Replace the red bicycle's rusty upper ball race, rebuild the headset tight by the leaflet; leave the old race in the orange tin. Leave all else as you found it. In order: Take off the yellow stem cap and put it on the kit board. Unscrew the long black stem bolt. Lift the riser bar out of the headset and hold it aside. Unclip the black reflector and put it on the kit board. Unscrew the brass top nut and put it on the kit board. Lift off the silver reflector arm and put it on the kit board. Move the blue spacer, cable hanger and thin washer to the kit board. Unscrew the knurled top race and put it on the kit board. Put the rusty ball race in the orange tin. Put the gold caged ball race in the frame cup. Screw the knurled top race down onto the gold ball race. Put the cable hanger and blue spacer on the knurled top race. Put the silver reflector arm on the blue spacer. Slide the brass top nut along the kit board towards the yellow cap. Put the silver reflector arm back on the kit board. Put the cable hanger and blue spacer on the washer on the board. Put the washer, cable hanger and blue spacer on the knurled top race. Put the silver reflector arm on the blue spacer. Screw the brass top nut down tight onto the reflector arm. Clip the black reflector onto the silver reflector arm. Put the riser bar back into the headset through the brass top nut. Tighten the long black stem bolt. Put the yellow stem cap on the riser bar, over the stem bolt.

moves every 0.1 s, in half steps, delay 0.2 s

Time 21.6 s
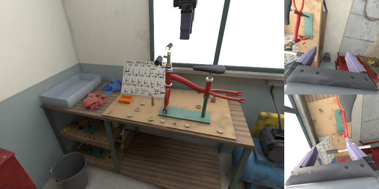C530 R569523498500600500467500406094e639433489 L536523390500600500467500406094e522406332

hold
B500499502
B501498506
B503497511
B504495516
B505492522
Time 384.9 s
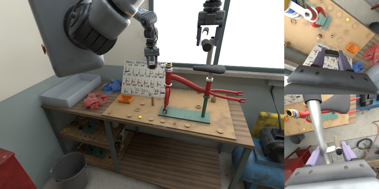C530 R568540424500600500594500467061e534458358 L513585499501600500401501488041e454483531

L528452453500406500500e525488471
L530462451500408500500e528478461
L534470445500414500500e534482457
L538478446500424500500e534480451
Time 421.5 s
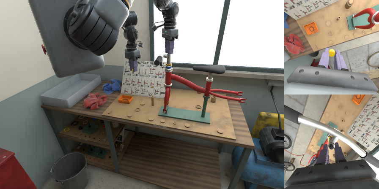C530 R536561475500600500461500592022e515456406 L482588483500600500565500424021e445489539

hold
hold
hold
hold
hold
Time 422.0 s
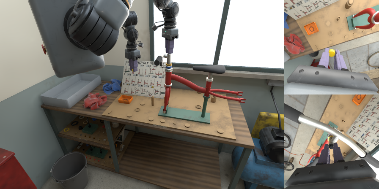C530 R536561475500600500461500592011e515456406 L482588483500600500565500424021e445489539

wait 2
R500500500500516500500
R500500500500536500500
R500500500500564500500
R500500500500590500500
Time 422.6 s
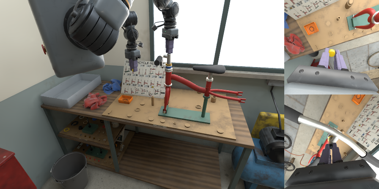C530 R536561475500600500470500595011e516457406 L482588483500600500565500424021e445489539

R500500500500602500500
R500500500502602500500
R500500500502602500500
R500502502500602500500
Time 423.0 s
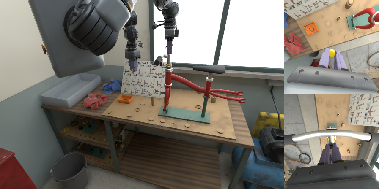C530 R536561475500600500536500593011e522461404 L482588483500600500565500424021e445489539

R500502502500602502500
R500502502502604500500
R500502502502604500500
R500502502502602500500
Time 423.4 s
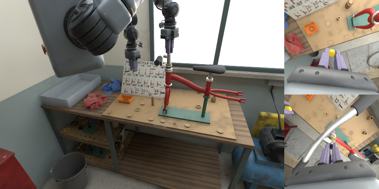C530 R536561475500600500591500541011e527467403 L482588483500600500565500424021e445489539

R500502502500602500500
R500502502500604500500
R502502502502604500500e506508498
R502502502502602500500
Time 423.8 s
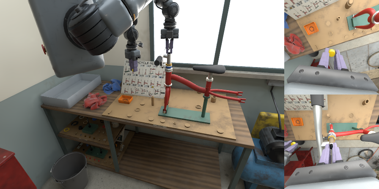C530 R536561475500600500594500465011e531473403 L482588483500600500565500424021e445489539

R502502502500602500500e500500500
R502502502500602500500e498498500
R502502500500602500500e498498500
R502502500500604500500e498498500
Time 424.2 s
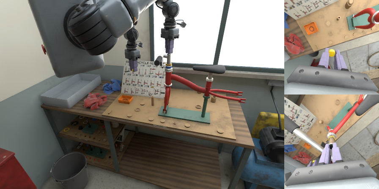C530 R536561475500600500542500409011e531473403 L482588483500600500565500424021e445489539

R502502500500602500500e500500500
R502502500500602500500e500498500
R502502500500604500500e502502500
R502502500500604500500e500500502
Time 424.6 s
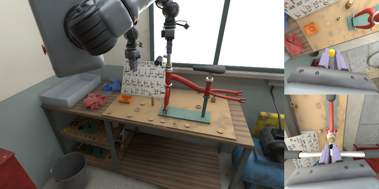C530 R536561475500600500465500406011e531473403 L482588483500600500565500424021e445489539

R502502500500602500500e500502502
R502502500500602500500e498500502
R502502500500602500500e498498502
R502502500500596500511e500500502
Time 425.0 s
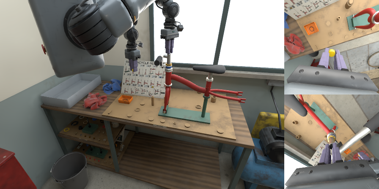C530 R536561475500600500409500458011e531473402 L482588483500600500565500424021e445489539

R500502500500560500500
hold
R500502500500502500500
hold
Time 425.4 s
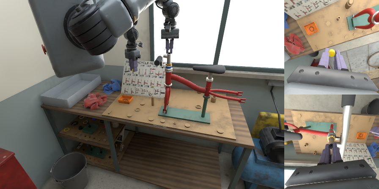C530 R536561475500600500401500513011e532473402 L482588483500600500565500424021e445489539

hold
R500500500500492500500
R500500500500456500500
R500500500500416500500
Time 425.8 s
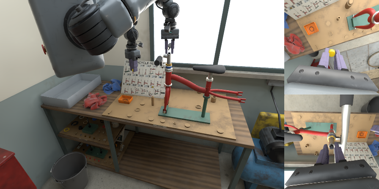C530 R536561475500600500401500512022e532473402 L482588483500600500565500424021e445489539

R500500500500396500500e480472503
R500498500500394500500
R500498500500394498500
R500500500500394498500e478472505
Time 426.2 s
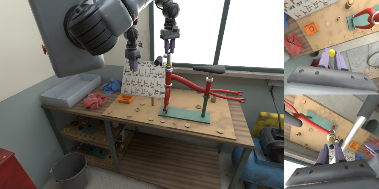C530 R536561475500600500413500452022e528468403 L482588483500600500565500424021e445489539

R500500500500394500500
R500500500500394500500
R500500500500394500500
R500500500500394500500e484486503
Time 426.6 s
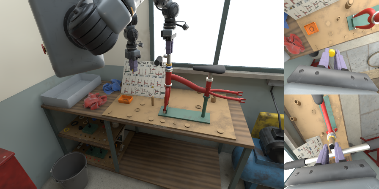C530 R536561475500600500474500403022e523463404 L482588483500600500565500424021e445489539

R500500500500396500500e496496500
R500500500500394500500e500500498
R500500500500394500500e496496500
R500500500500394500500e496498500
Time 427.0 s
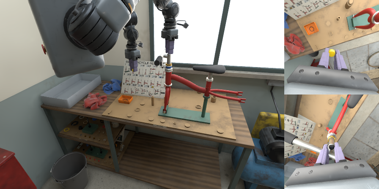C530 R536561475500600500552500414022e521461404 L482588483500600500565500424021e445489539

R500500500500394500500e500500498
R500500500500394500500e500500500
R500500500500394500500e500498500
R500500500500394500500e500500500
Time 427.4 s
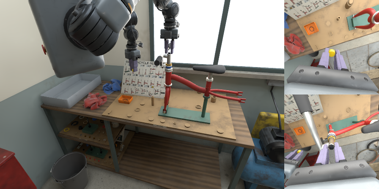C530 R536561475500600500598500478022e521461404 L482588483500600500565500424021e445489539

R500500500500394500500e502500498
R500500500500394500500e500500500
R500500500500394500500e498498500
R500500500500394500500e500500500
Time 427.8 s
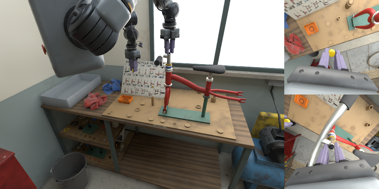C530 R536561475500600500583500555022e521461404 L482588483500600500565500424021e445489539

R500500500500394500500
R500500500500394500500
R500500500500394500500
R500500500500402500500
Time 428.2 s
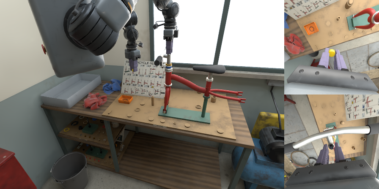C530 R536561475500600500518500598022e518459405 L482588483500600500565500424021e445489539

R500500500500440500500
R500500500500480500500
hold
R500500500500500500478
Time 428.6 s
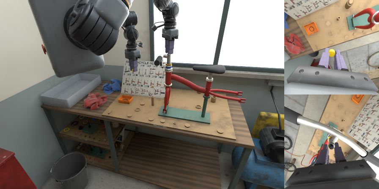C530 R536561475500600500462500592022e515456406 L482588483500600500565500424021e445489539

hold
hold
hold
hold
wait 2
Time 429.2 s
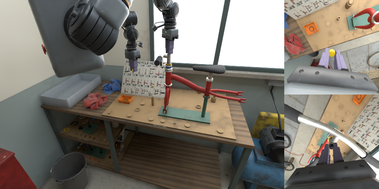C530 R536561475500600500461500592011e515456406 L482588483500600500565500424021e445489539

hold
R500500500500516500500
R500500500500536500500
R500500500500566500500
R500500500500592500500
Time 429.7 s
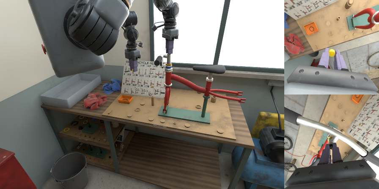C530 R536561475500600500474500597011e516457406 L482588483500600500565500424021e445489539

R500500500500604500500
R500500500500604500500
R500500500502606500500
R500500502502606500500
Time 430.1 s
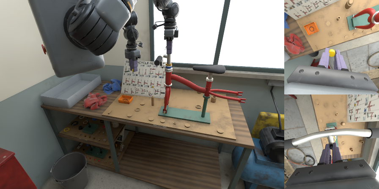C530 R536561475500600500546500589011e521461404 L482588483500600500565500424021e445489539

R500500502500606500500
R500500502500606500500
R500500502502606500500
R500500502502606500500
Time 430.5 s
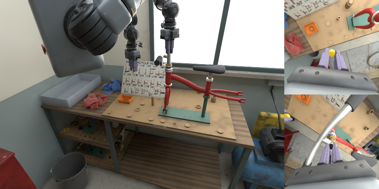C530 R536561475500600500596500528011e527467403 L482588483500600500565500424021e445489539

R500500502502606500500
R502500502502606500500
R502500502502604502500e506510498
R502500502500606502500
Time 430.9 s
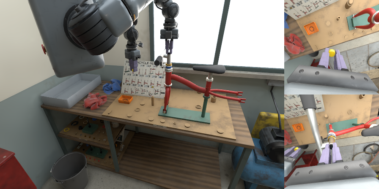C530 R536561475500600500587500450011e531473403 L482588483500600500565500424021e445489539

R502500502500606500500e500500500
R502500502500606498500e500498500
R502500500500606498500e498496500
R502500500500606500500e498496500
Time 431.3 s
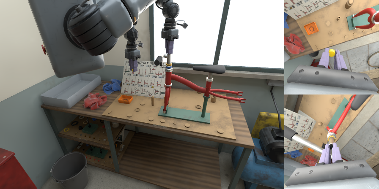C530 R536561475500600500524500403011e532474403 L482588483500600500565500424021e445489539

R502500500500606500500e500500500
R502500500500606500500e498498500
R502500500500606500500e498498500
R502500500500600500500e498496500
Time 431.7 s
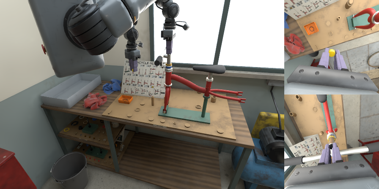C530 R536561475500600500447500415011e531473403 L482588483500600500565500424021e445489539

R502500500500576500500
R502500500500552500500
R502500500500540500500e498498500
R502500500500538500500e494490502
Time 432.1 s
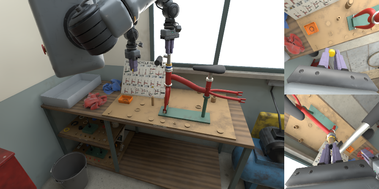C530 R536561475500600500409500459011e532474403 L482588483500600500565500424021e445489539

R502500500500538500500
R500500500500536500500
R502500500500524500500
hold
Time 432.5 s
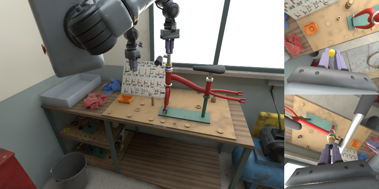C530 R536561475500600500401500484012e532474402 L482588483500600500565500424021e445489539

hold
hold
hold
R502500500500500500516
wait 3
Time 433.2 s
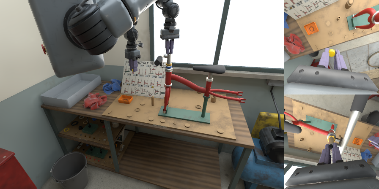C530 R536561475500600500401500488011e532474402 L482588483500600500565500424021e445489539

hold
R498500500
R498488500500500500503
R498464498e484472497
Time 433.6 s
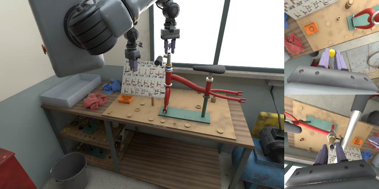C530 R536561475500600500401500488027e532474402 L482588483500600500565500424021e445489539

R499446482500498500507e485456477
R498442452500496500500e492446450
R495450422500496500507e501444422
R494466404500496500500e512458406
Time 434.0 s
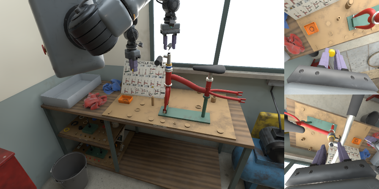C530 R535551470500600500401500487037e530465397 L482588484500600500565500424021e444489539

R493476396498496500508e519474399 L504488500
R493478396e515484397 L512466503
R493478396500498500507e509488396 L520440503
R493480394500496502500e505492394 L526418503e485438483
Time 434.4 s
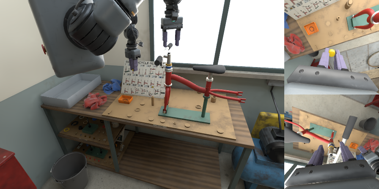C530 R534545448501600500401501484052e533458375 L483585484500600500565500424021e444487539

R493478396498496502507e489484395 L534406504e483422473
R494480400e476482401 L540404502e485426469
R494482414498498500503e478490413 L550410498500500500500e498436464
R495486434e487500433 L566420495e516446457
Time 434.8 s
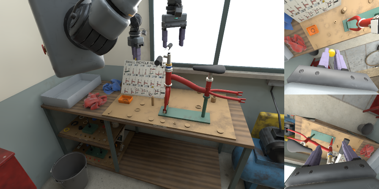C530 R532540426500600500402500482066e530455351 L490565484500600500565500424021e440472534

R498492460498498500500e492504460 L585440490e537448440
R501498484e497502486 L597464484e553464432
Re498500498 L603484481e565488435
L605496479
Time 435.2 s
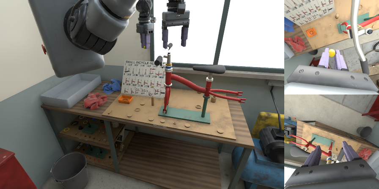C530 R531538416500600500402500481069e528456342 L507552482499600500565500424021e447462521

R500500500 L603500477
L599506478
L579516483
L544532492
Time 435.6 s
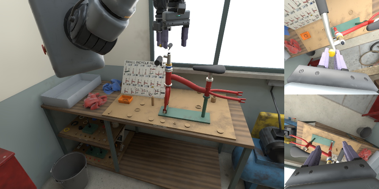C530 R531538416500600500402500481069e528456342 L530551477499600500565500424021e463464507

L516532499
L502518500
L500504500
hold
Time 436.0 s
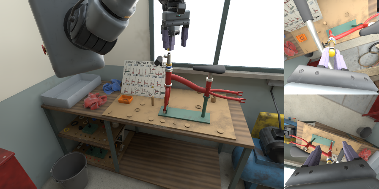C530 R531538416500600500402500481069e528456342 L536556476500600500565500424021e468468503

hold
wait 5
L500504498
L498510498
L498512498
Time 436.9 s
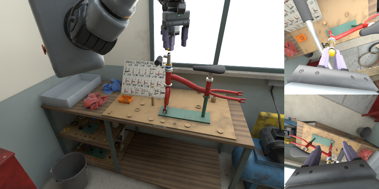C530 R531538416500600500402500481069e528456342 L536557476500600500565500424021e468468503

L500512500
L500512500
L500512500
L500510500
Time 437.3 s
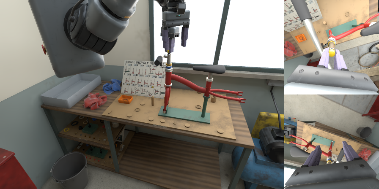C530 R531538416500600500402500481069e528456342 L536560475500600500565500424021e469470504

L500510500
L500512500
L500516500
hold
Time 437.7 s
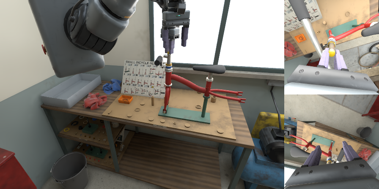C530 R531538416500600500402500481069e528456342 L536561475500600500565500424021e469470504

hold
hold
L500512500
L500510500
L500506500
L500504500
L500502500
L500498500
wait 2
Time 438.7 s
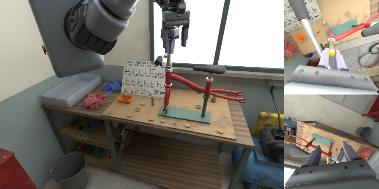C530 R531538416500600500402500481069e528456342 L536561475500600500565500424021e469470504

hold
L500498500500500500523
hold
hold
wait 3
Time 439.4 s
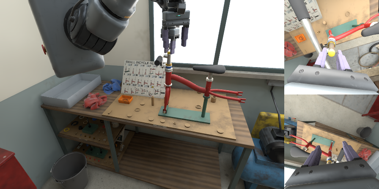C530 R531538416500600500402500481069e528456342 L536561475500600500565500424044e469470504

L500488500500500500504
L498466500
L484448505500500500507e474464503
L459440516
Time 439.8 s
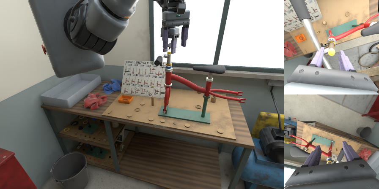C530 R531538416500600500402500481069e528456342 L536557475500600500565500424048e468469504

L435444523500500500506
L419454528
L413460530500500502506
L413464530500500502500e422472547
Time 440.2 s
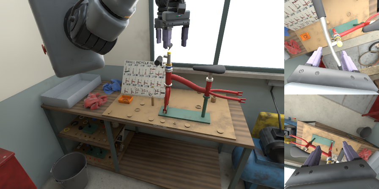C530 R531538416500600500402500481069e528456342 L523545480501600500565499424061e456460512

L425470525500500502503e428472533
L441480519e445480522
L466488510
L486494503
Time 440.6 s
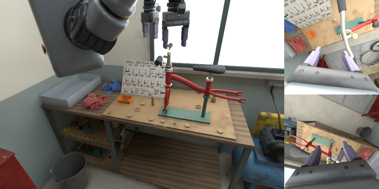C530 R531538416500600500402500481069e528456342 L507539485500600500565500424070e441455520

hold
hold
hold
hold
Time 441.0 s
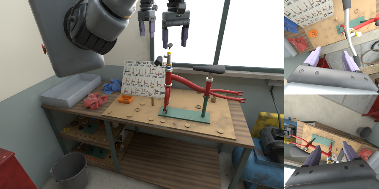C530 R531538416500600500402500481069e528456342 L505538486500600500565500424070e439454520

hold
hold
hold
hold
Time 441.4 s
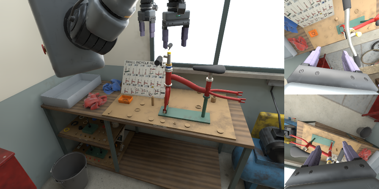C530 R531538416500600500402500481069e528456342 L505538486500600500565500424070e439454520

hold
hold
hold
hold
